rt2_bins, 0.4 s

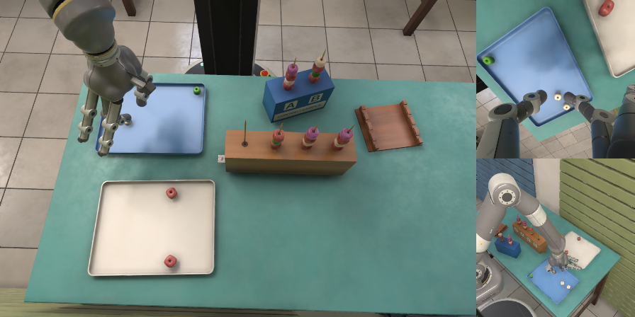R 475 -123 904, 4 -1 -100, 92 -39 4, 30, tips 0 -28 175, 30 125 157, 0 25 178, -30 124 157. Base. Camera 797 184 1512, -36 -5 -93, -17 98 1

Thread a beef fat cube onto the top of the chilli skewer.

0 125 93 95 127 128 112 204 128 128 128 128 128 128 128 128 128 128 128 128 128 128 128
